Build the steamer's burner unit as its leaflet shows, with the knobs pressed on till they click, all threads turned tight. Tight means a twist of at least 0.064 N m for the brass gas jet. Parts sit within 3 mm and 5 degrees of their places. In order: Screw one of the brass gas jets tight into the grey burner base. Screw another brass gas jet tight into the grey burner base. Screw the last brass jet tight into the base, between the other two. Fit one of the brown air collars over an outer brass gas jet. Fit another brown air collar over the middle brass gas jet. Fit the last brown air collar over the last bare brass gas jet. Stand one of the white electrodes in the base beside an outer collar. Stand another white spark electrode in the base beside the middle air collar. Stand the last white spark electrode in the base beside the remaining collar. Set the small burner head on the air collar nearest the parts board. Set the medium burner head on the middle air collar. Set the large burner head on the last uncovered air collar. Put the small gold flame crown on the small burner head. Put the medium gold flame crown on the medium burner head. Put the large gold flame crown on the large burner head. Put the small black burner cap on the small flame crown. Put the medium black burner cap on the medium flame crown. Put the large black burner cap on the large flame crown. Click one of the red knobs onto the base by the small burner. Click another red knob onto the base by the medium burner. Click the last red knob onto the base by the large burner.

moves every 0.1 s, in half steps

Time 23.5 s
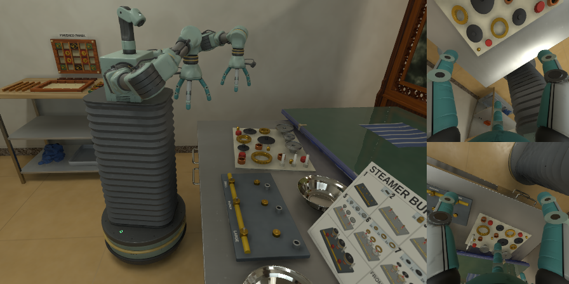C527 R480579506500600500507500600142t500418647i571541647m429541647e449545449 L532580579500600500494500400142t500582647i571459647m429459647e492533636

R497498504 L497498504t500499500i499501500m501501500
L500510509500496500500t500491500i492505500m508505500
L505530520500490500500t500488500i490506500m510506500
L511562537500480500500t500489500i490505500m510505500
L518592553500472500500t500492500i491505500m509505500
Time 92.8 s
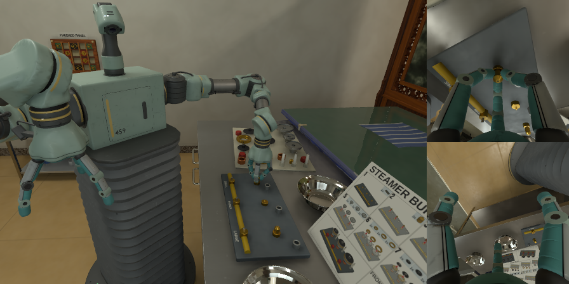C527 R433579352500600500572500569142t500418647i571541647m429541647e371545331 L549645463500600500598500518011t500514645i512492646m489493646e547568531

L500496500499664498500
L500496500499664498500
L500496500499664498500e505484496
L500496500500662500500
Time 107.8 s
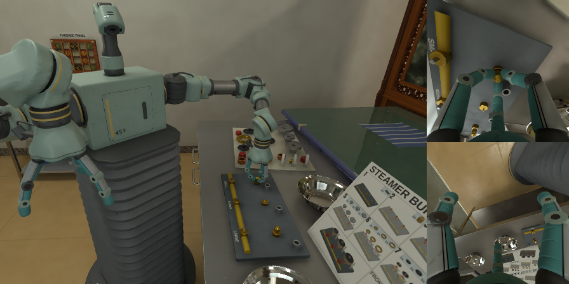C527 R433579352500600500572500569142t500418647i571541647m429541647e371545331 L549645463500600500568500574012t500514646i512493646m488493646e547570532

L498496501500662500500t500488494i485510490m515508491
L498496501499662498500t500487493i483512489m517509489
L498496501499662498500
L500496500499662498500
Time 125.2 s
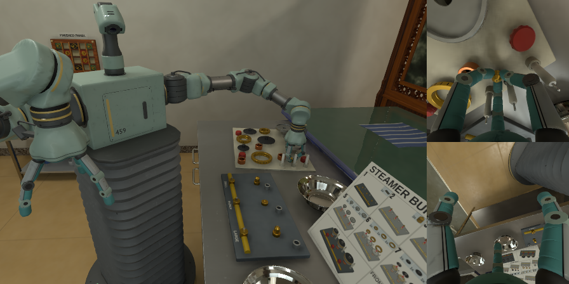C527 R433579353500600500572500569142t500418647i571541647m429541647e370545331 L597649509500600500597500476011t500512646i513492646m488493645e540566544

L496380495500498500500
L485364483500488500500
L471364458500476500500
L450400422500454500500
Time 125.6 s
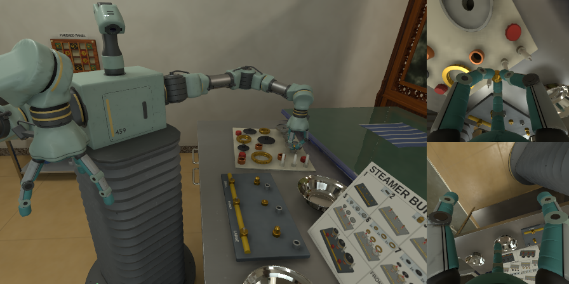C527 R433579353500600500572500569142t500418647i571541647m429541647e370545331 L597631507500600499598500479011t500512646i513492646m488493645e538563547

L433446390501436502500
Re500500500 L420490367501422502500e527484459
L414516359501416502500
L411526354500414500500
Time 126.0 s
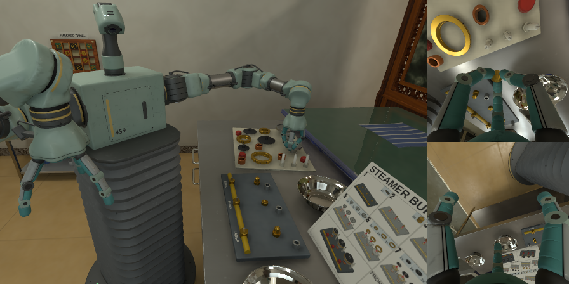C527 R433579353500600500572500569142t500418647i571541647m429541647e370545331 L587623491500600500599500512011t500512646i513492646m488493645e541561543

L410530355500414500500
L410532355498412501500
L410534355498412501500
L410534356498414501500
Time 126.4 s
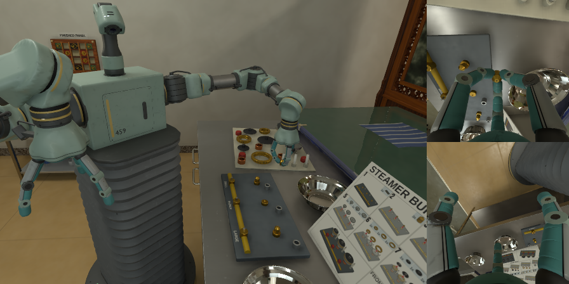C527 R433579353500600500572500569142t500418647i571541647m429541647e370544331 L572629465501600501580499560011t500512646i513492646m488493645e547560531

L413534362498416501500e540510382
L420530372498422501500i482510489m517508490
L429526386498430501500
L439522403498440501500
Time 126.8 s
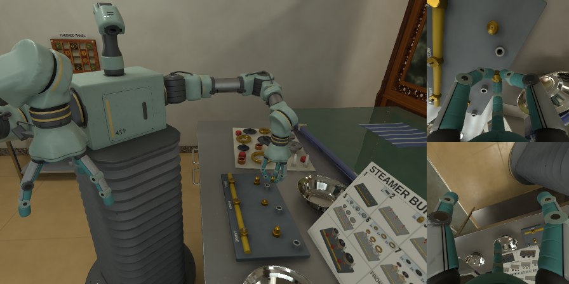C527 R433579352500600500572500569142t500418647i571541647m429541647e370544331 L561634447500600501553499585011t500512646i513492646m488493645e553562513

L448518418498450501500
L459512437498462501500
L470508455498472501500
L481504474500482500500
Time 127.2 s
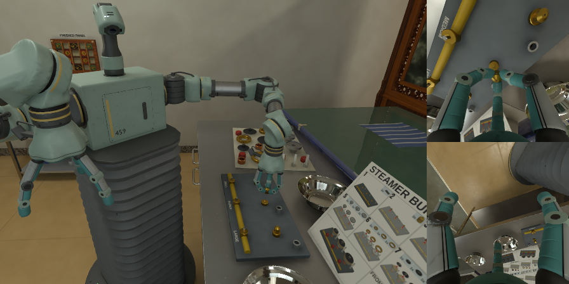C527 R433579352500600500572500569142t500418647i571541647m429541647e370544331 L552637433500600500527500596011t500512646i513492646m488493645e554565503

hold
L496498495499496498500
hold
hold
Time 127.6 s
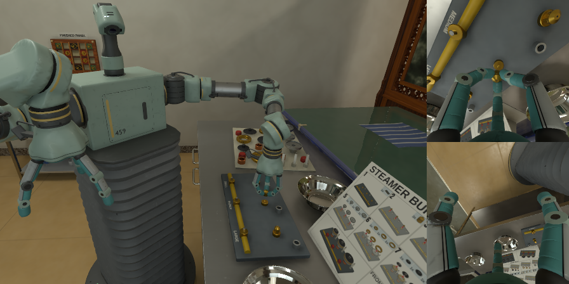C527 R432579352500600500572500569142t500418647i571541647m429541647e370544331 L551637431500600500523500597011t500512646i513492646m488493645e555566501

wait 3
L499498503
L502498504
hold
hold
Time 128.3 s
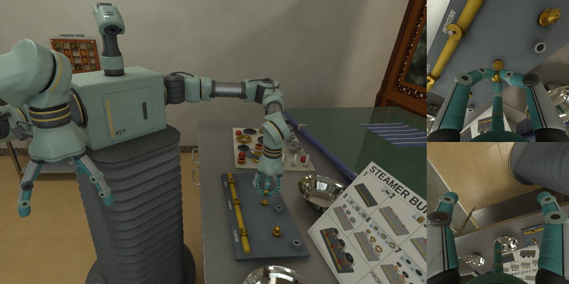C527 R432579352500600500572500569142t500418647i571541647m429541647e370545331 L552637431500600500523500597011t500512646i513492646m488493645e555566501

hold
hold
L497514504
L498528505
L499538507
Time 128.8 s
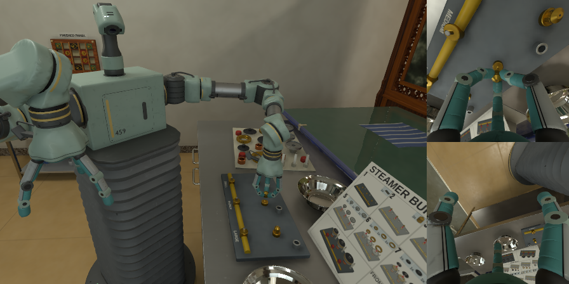C527 R432579352500600500572500569142t500418647i571541647m429541647e370545331 L552640432500600500523500597011t500512646i513492646m488493645e555567501

L498536505
L499526503
hold
hold
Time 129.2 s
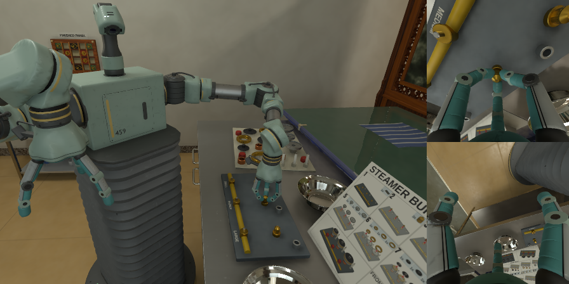C527 R433579352500600500572500569142t500418647i571541647m429541647e370545331 L552645432500600500523500597011t500512646i513492646m488493645e554569501

hold
L498498501500548500500
L500498500500598500500
L500498500500638500500e502474486
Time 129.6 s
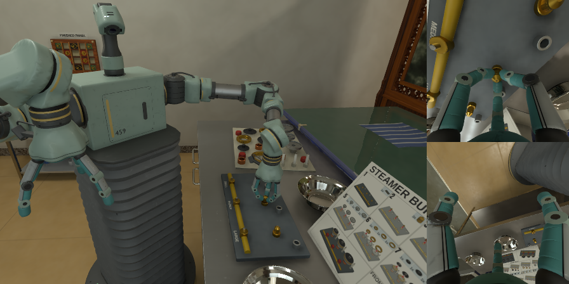C527 R433579352500600500572500569142t500418647i571541647m429541647e370545331 L552645432500600500549500587011t500512646i513492646m488493645e554569501

L500498500500654500500
L499498498500660500500
L499498498500662500500
L499498498500662500500
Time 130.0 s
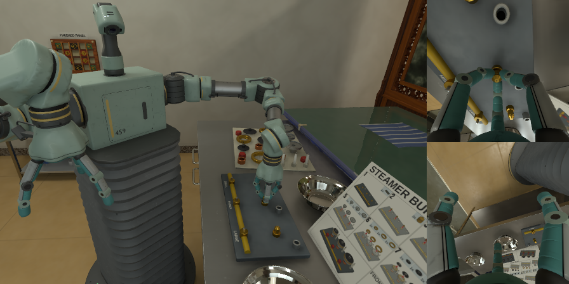C527 R432579352500600500572500569142t500418647i571541647m429541647e370544331 L552645432500600500598500521011t500512646i513492646m488493645e555565499

L499498498500662500500
L499498498500662500500
L497498499499664498500e500472480
L497498499499664498500
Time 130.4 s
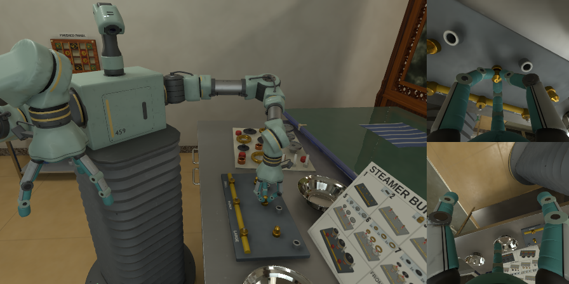C527 R432579352500600500572500569142t500418647i571541647m429541647e370544331 L552645431500600500585500448011t500512646i513492646m488493645e555561498

L497498499499664498500
L497498499500662500500
L497498499500662500500
L498498501500662500500
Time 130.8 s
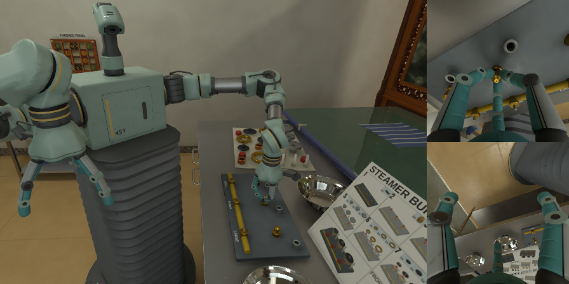C527 R432579352500600500572500569142t500418647i571541647m429541647e370544331 L551645431500600500504500400011t500511646i513492646m488493645e555557496

L498498501500662500500t501488494m518507490
L498498501499664498500
L498498501499664498500e498476486
L498498501500664500500
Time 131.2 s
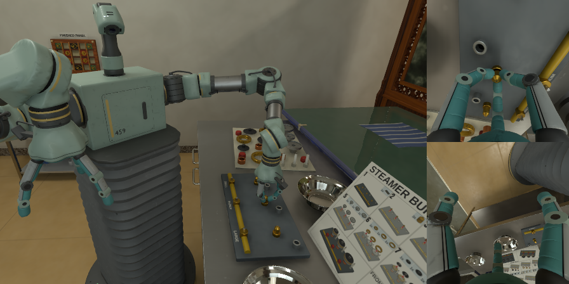C527 R432579352500600500572500569142t500418647i571541647m429541647e370544331 L551645432500600500426500433011t500511646i513492646m488492645e554554495

L499498503500662500500e499492494
L499498503500662500500
L499498503500662500500
L501498502500664500500e500500496
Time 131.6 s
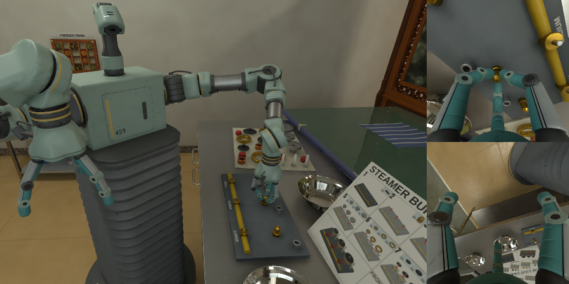C527 R433579352500600500572500569142t500418647i571541647m429541647e370544331 L551645432500600500401500513011t500512646i513492646m488493645e554552494

L501498502500656500500
L500498500500616500500
hold
hold
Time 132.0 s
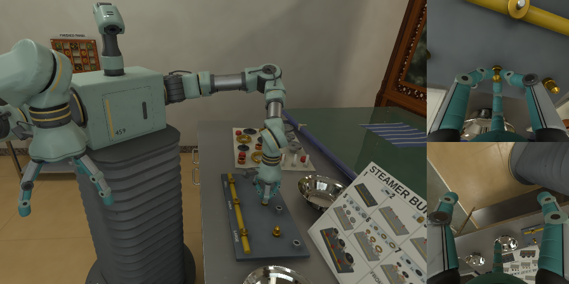C527 R432579352500600500572500569142t500418647i571541647m429541647e370544331 L551645432500600501425500567011t500512646i513492646m488493645e554552494

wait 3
Lt500491495i486508492m514505493
Lt500497499i495503498m505502498
L497498499498500501500t500501500i501500500m499500500
Lt500502500i502499500m498499500
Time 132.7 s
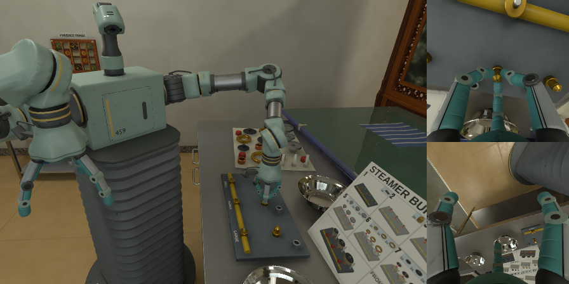C527 R432579352500600500572500569142t500418647i571541647m429541647e370544331 L551645432500600500427500569014t500514647i514492646m486493646e554551494

Lt500503500i503498500m498498500
Lm498498500
Li501499500m499498500
hold
L499498503500492500500t500503500
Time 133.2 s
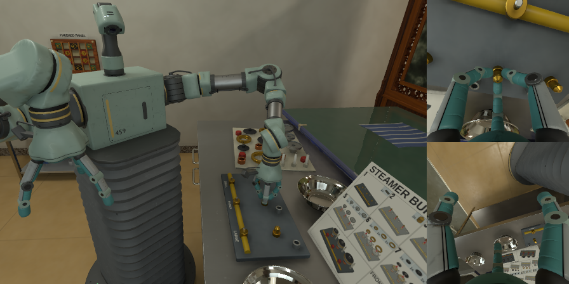C527 R432579352500600500572500569142t500418647i571541647m429541647e370544331 L551645432500600500427500569019t500516647i516491646m484491646e554552494

L498498501500452500500
L500498500500404500500t500503500i501500501m499500501
L500498500500366500500
L500498500500346500500i501499501
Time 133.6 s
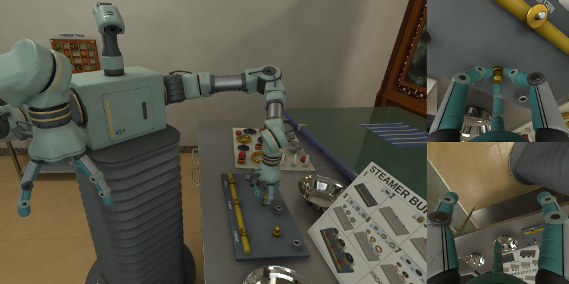C527 R432579352500600500572500569142t500418647i571541647m429541647e370544331 L551645432500600500407500537023t500520647i517491647m483490647e554553495

L500496500500340500500
L500496500500338500500
L501496502500338500500
L499498503500338500500
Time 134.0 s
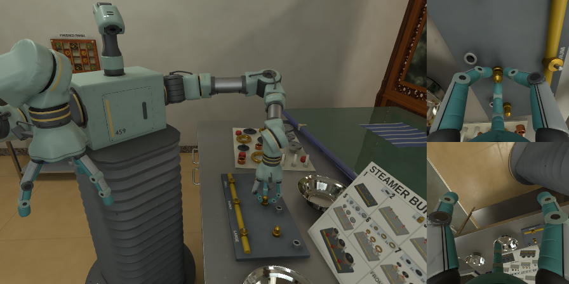C527 R432579352500600500572500569142t500418647i571541647m429541647e370544331 L552645432500600500412500453023t500520647i517490647m483490647e555557496

L499498503500338500500
L499498503500338500500
L498498501500338500500
L498498501500336500500
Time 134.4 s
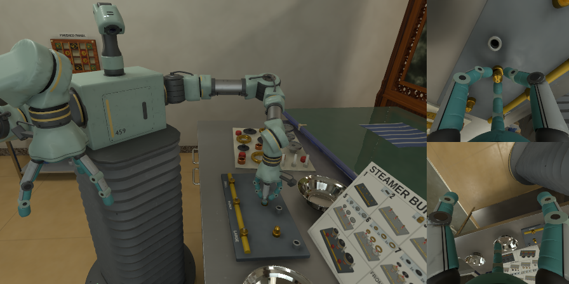C527 R432579352500600500572500569142t500418647i571541647m429541647e370544331 L552645432500600500478500402023t500520647i517490647m483490647e555561498

L498498501500336500500
L499498503500336500500
L499498503500338500500e500520504
L499498503500338500500
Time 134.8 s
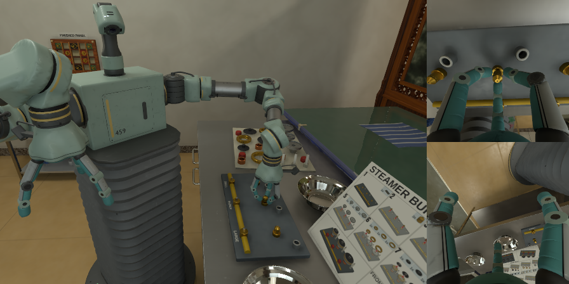C527 R432579352500600500572500569142t500418647i571541647m429541647e370544331 L552645432500600500561500421023t500520647i517490647m483490647e555565500

L498498501500338500500
L498498501500336500500
L498496501500336500500
L498498501500336500500
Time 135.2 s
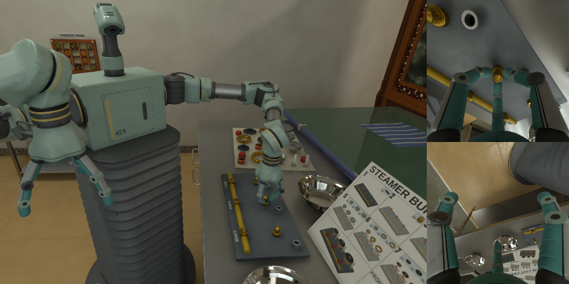C527 R432579352500600500572500569142t500418647i571541647m429541647e370545331 L552645432500600500600500496023t500520647i517490647m483490647e554569501

L498498501500338500500
L498498501500338500500
L498498501500338500500
L499498503500346500500e497522499
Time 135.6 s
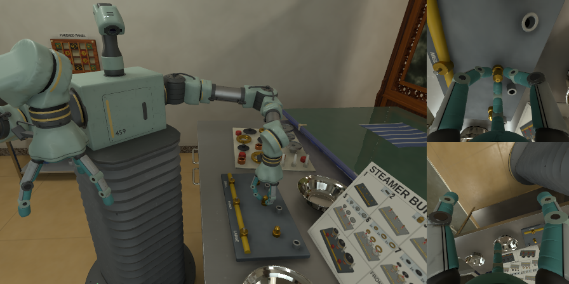C527 R432579352500600500572500569142t500418647i571541647m429541647e370545331 L552645432500600500575500566023t500520647i517490647m483490647e554574501

L499498503500386500500
L499498503500432500500
hold
hold
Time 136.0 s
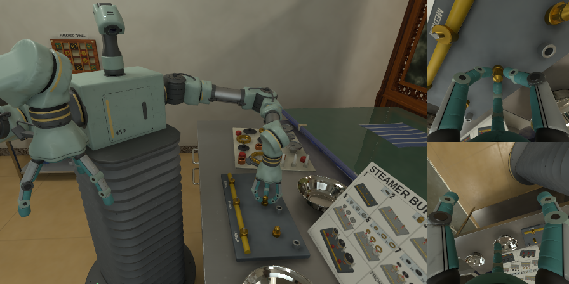C527 R432579352500600500572500569142t500418647i571541647m429541647e370544331 L552645432500600500524500597023t500520647i517490647m483490647e554576502

hold
hold
Lt500496500i496503500m504503500
Lt500495500i495503500m505503500
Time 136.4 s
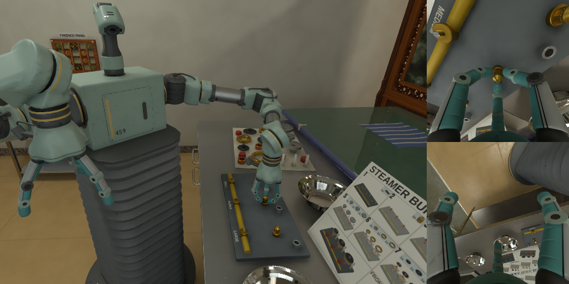C527 R432579352500600500572500569142t500418647i571541647m429541647e370544331 L552645432500600500523500597020t500518647i516491647m485491647e554576502

L498496501t500495500m505503500
Lt500499500i498501499m502501499
Lt500496498i493504496m507504496
Lt500492495i488507493m512507493
L498498501500508500500t500489495i486508492m513508492
L498496501500548500500t500490495
